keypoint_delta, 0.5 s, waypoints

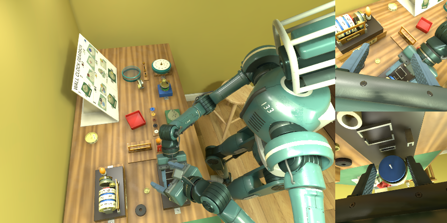R 44 844 299, 12 74 -67, 98 1 18, 59. L 2 685 269, -64 57 51, 62 0 79, 80. Base. Camera 912, 2 79 62, 100 -2 0

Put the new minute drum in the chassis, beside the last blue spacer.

R499496507501498497501498498 L501500499502500504496500497 B500500500
